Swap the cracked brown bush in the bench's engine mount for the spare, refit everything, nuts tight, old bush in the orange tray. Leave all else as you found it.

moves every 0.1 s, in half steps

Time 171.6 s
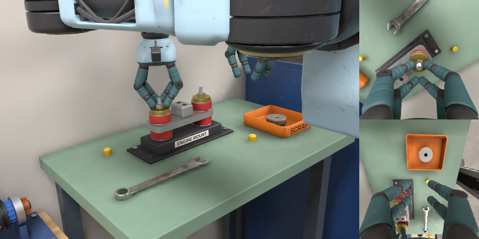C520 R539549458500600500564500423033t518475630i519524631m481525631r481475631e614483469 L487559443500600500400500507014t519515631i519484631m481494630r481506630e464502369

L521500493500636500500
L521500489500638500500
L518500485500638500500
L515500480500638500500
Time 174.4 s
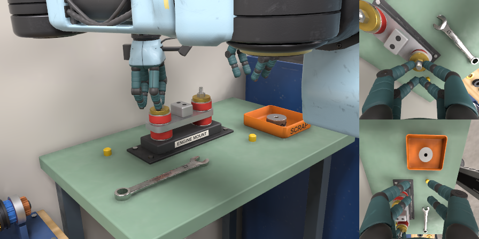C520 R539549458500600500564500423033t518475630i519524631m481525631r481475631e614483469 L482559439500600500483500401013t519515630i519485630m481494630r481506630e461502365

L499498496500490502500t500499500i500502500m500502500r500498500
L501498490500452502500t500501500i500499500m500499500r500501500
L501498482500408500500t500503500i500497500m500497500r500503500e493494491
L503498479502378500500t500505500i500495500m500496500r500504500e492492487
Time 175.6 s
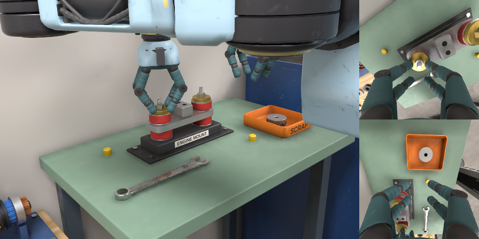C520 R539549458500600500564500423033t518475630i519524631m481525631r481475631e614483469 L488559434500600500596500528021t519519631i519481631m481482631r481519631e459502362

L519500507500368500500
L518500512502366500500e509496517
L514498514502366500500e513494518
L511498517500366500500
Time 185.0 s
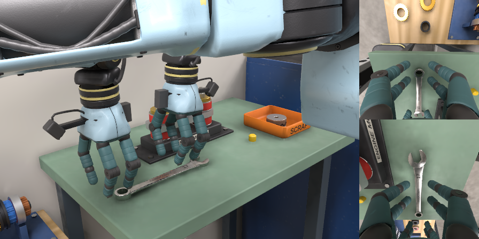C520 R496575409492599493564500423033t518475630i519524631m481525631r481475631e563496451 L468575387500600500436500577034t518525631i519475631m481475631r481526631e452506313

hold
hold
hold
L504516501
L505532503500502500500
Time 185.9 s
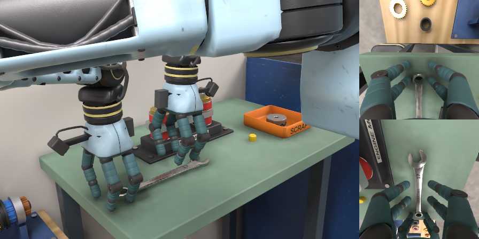C520 R496575410492599493564500423033t518475630i519524631m481525631r481475631e563496451 L468583387500600500437500578034t518525631i519475631m481475631r481526631e452507315

hold
Li500499500
hold
Lt500495500i500505500m500505500r500495500
hold
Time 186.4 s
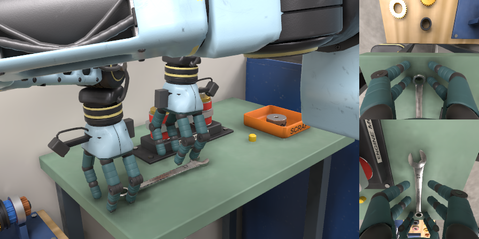C520 R496575410492599493564500423033t518475630i519524631m481525631r481475631e563496451 L468583387500600500437500578031t518523631i519476631m481477631r481524631e452507315

L502500500500498502500
L502500500500496500500t500495500i500505500m500505500r500495500
L502500500500496500500t500495500i500505500m500505500r500495500
L502500500500496500500t500495500
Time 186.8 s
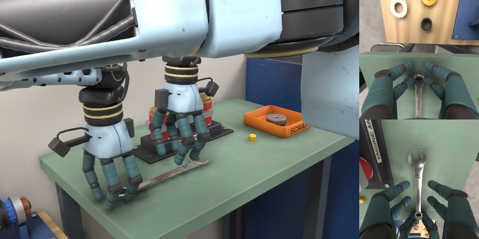C520 R496575410492599493564500423033t518475630i519524631m481525631r481475631e563496451 L468583387500600500435500576019t518517631i519482631m481481631r481519631e452507315

L504500499500496500500t500495500i500505500m500499500r500501500
L504500499500496500500t500495500i500505500r500501500
Lt500495500i500505500
L502500500500496502500t500495500i500505500
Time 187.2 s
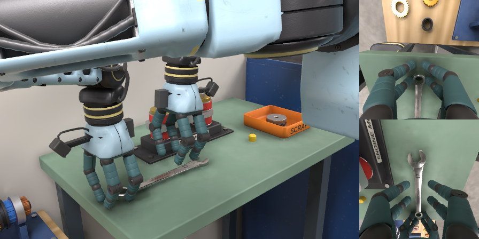C520 R496575410492599493564500423033t518475630i519524631m481525631r481475631e563496451 L468583387500600500434500575010t518512631i519487631m481480631r481520631e452508315

Lt500495500i500505500m500501500
L502500500500496500500t500495500i500505500
L504500499500496500500t500495500i500505500
L504500499500496500500i500505500
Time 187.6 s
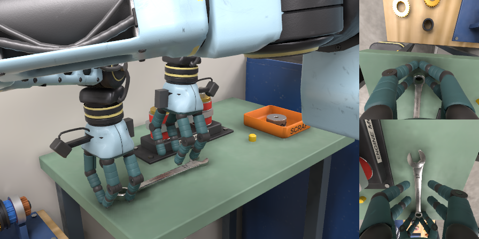C520 R496575410492599493564500423033t518475630i519524631m481525631r481475631e563496451 L469583387500600500432500573000t518506631i519492631m481480631r481520631e452508315

Lt500498499i500504499m500505499r500495499
L502500500500496500500t500493496i500512494m500514495r500486495
L502500500t500487492i500520488m500522490r500477490
L502500500500496500500t500486492i500522487m500524489r500476489
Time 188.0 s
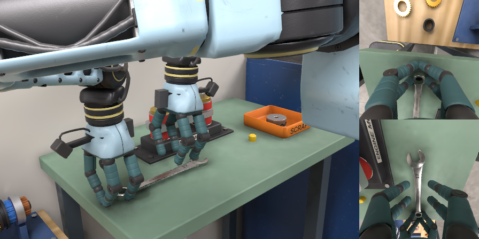C520 R496575410492599493564500423033t518475630i519524631m481525631r481475631e563496451 L469583387500600500431500572000t518505630i519494630m481483630r481518631e452508315

L504498499m500523490
L504494499500498500500
L504488499
L502482500
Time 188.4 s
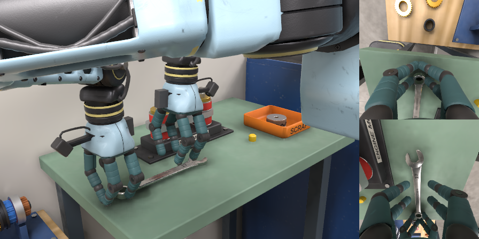C520 R496575410492599493564500423033t518475630i519524631m481525631r481475631e563496451 L469582387500600500430500571000t518504630i519494630m481483630r481518630e452507315

L502476500
L502476500t500493496i500512493m500514494r500485494
L504476497t501500500i500502499m500504499r500495499
Lt500501500i500500499m500503499r500496499
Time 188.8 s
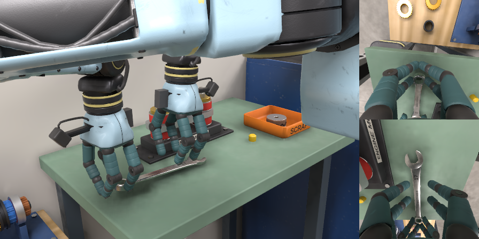C520 R496575410492599493564500423033t518475630i519524631m481525631r481475631e563496451 L469578387500600500430500571000t518506630i519493630m481482631r481518631e452506314

L502492500
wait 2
Lt500497498i500506497m500508497r500492497
Lt500491495i500514492m500517493r500483493
Lt500493497i500512495m500515495r500485495
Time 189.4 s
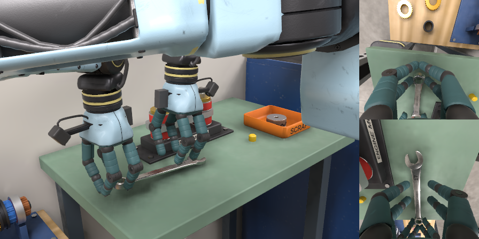C520 R496575410492599493564500423033t518475630i519524631m481525631r481475631e563496451 L469578387500600500430500571000t518505629i519494629m481482630r481518630e452506314

Lt501500500i500501500m500504499r500496499
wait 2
Li500501499
Lt500499500
hold
R502504502 Lt500496498i500506497m500509497r500491497
R499516506500496500500 Lt500490495i500515492m500518493r500482493
R497530508498492500500 Li500514493r500483493
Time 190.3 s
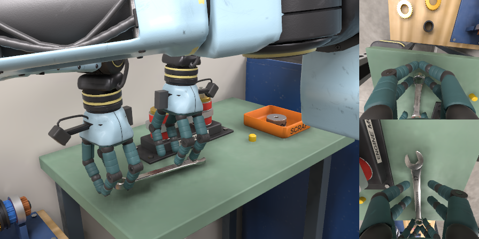C520 R496576410492599493565500424033t518475630i519524631m481525631r481475631e563497451 L469578387500600500430500571000t519505629i519493629m481482631r481518631e452506314

R497536507 Lt500498500i500504499m500507498r500493498
R500534502500496502500 Lt500501501i500501500m500503499r500496499
R502522500e495504495 Li500501500
Li500501500m500504499
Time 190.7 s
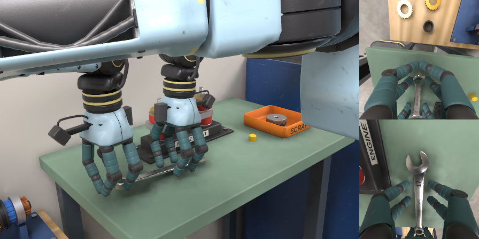C520 R495582411492599493567500426033t518475630i519524631m481525631r481475631e562500451 L469578387500600500430500571000t519507630i519493630m481481631r481518631e452506314

R504500499500500500500
hold
Lt500493496i500511494m500514495r500487495
Rt501501500i500499500m500499500r500501500 Lt500488493i500519489m500523490r500478490
R502500500t501504500i500496500m500496500r500504500 Lt500488493i500519489m500523490r500477490
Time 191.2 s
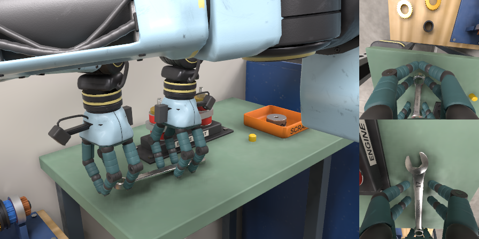C520 R495582411492599493567500426033t518475630i519524631m481525631r481476631e562499451 L469578387500600500430500571000t519505629i519494629m481482630r481517631e452507314

Lt500495498i500509496m500513496r500487496
Rt500504500i500496500m500496500r500504500 Lt500502501i500499500m500503499r500497499
Rt500504501i500496501m500496501r500504501
Rt500504501i500496501m500496501r500504501
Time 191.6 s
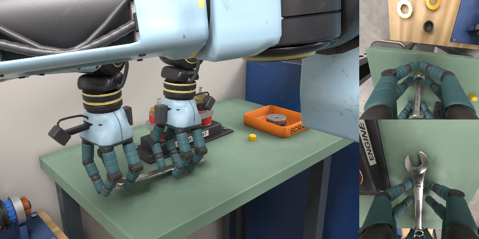C520 R495582411492599493567500426023t519480631i519520631m481520631r481480631e562499450 L469578387500600500430500571000t519507630i519492630m481481631r481519631e452507314

Rt500504500i500496500m500496500r500504500 Li500501499m500505498r500495498
Rt500505500i500495500m500495500r500505500 Lt500493497i500510495m500515495r500485495
Rt500506500i500494500m500494500r500506500 Lt500488493i500518489m500523490r500477490
Rt499500500i500499500 Li500518490
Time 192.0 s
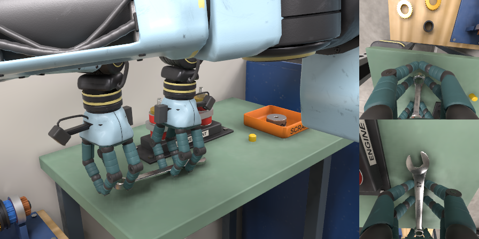C520 R495582411492599493567500426017t519484632i519517632m481516632r481484632e562499450 L469578387500600500430500571000t519505629i519494628m481482631r481517631e452507314

Rt500502499i500496499m500497499r500503499 Lt500496498i500508497m500513496r500487496
Rt500509496i500487494m500488495r500512495 Lt500502501i500498501m500503499r500497499
Rt500515494i500478490m500480490r500520490 Lt500503501
Rt500517493i500474488m500476488r500524488 Lm500504499
Ri500475488 Lt499500500i500501500m500505499r500495499
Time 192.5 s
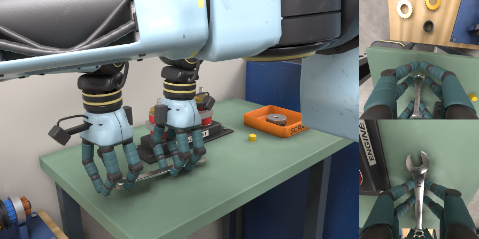C520 R495582411492599493567500426014t519485631i519516631m481514631r481486631e562499450 L469578387500600500430500571000t519508630i519492629m481481631r481518631e452507314

Lt500493497i500510495m500515495r500486495
Lt500487494i500519490m500523490r500477490
Lm500523490
Lt500495498i500507497m500513495r500487495
Lt500499499i500503498m500510496r500491496
Lt500508501i500492501m500502498r500498498
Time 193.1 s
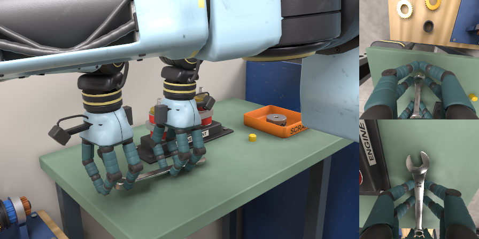C520 R495582411492599493567500426014t519485631i519516631m481514631r481486631e562499450 L469578387500600500430500571000t519507629i519494629m481482631r481518631e452507314

Lt500521502i500479502m500493500r500507500
Lt500526502i500473503m500488501r500512501
Lt500520501m500488501r500512501
Lt500509500i500488501m500492501r500508501
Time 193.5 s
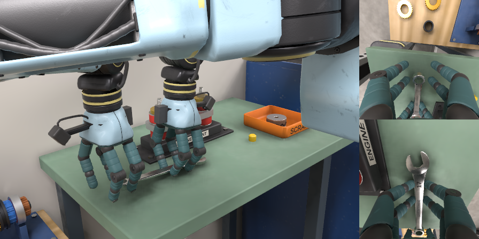C520 R495582411492599493567500426014t519485631i519516631m481514631r481486631e562499450 L469577387500600500430500571045t519531631i519470631m481472631r481528631e452507314

L502488502i500496500m500497500
L501462504t500499500r500501500
L492436517
L478420540i500501500
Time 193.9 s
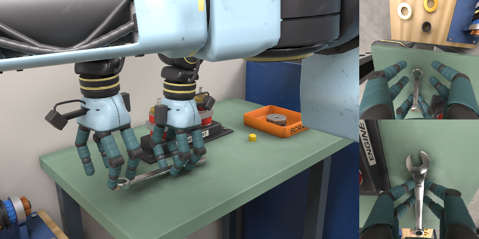C520 R495582411492599493567500426014t519485631i519516631m481514631r481486631e562499450 L467570389500600500430500571047t519532631i519468631m481470631r481530631e452505314

L463416562e489472552
R502500502 L453416578t500499500e492470568
R502490502 L450418584i500501500e495468574
R504466501500498500500 L451424580
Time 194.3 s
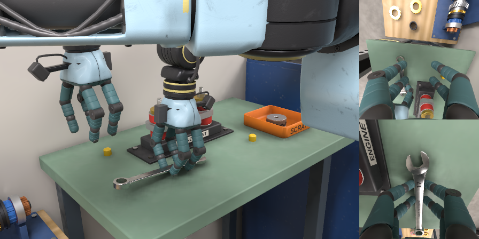C520 R495581411492599493567500426014t519485631i519516631m481514631r481486631e562499450 L459555403501600500430501571046t519531631i519469631m481470631r481530631e450500325

R505436503500488500500 L456430573
R509410509500468500500 L463436564
R513398518502448500500 L470446555
R518396526502430498500 L474456544
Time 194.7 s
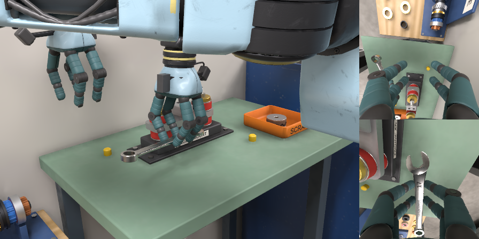C520 R496566413494599492582500442014t519485631i519516631m481514631r481486631e565493453 L451544414501600500430501571045t519531631i519469631m481470631r481530631e451496337

R518404530504418497500 L482470531
R519422532504414497500 L490482518
R519440532504412499500
R519458532504412499500
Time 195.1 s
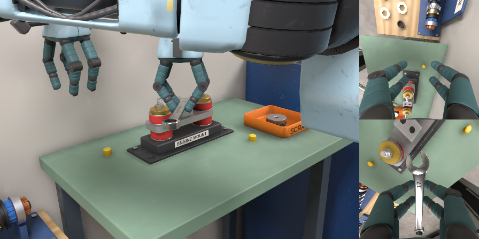C520 R499552419499600492600501492014t519485631i519516631m481514631r481486631e569489455 L449542417500600500430500571045t519531631i519469631m481470631r481530631e452495341

R519470532504412499500
R519480532504414499500
R519486532502414500500
R521490531502414502500
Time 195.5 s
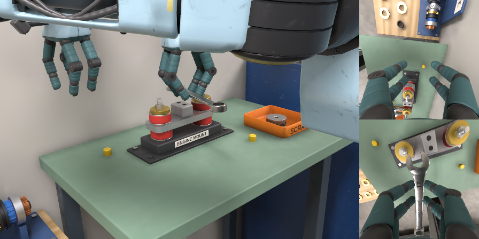C520 R502549425503600495589500545014t519485631i519516631m481514631r481486631e571489457 L449542417500600500430500571045t519531631i519469631m481470631r481530631e452495341

R521492531502412502500e518498514
R521496531503412504500
R518502530502418502500
R516514526502430502500
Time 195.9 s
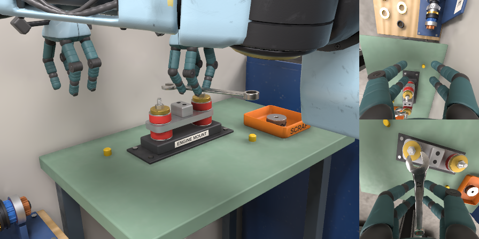C520 R506549431503600498554500584014t519485631i519516631m481514631r481486631e575489460 L449542417500600500430500571045t519531631i519469631m481470631r481530631e452494341

R513518518502448502500
R510514511502470502500
hold
hold
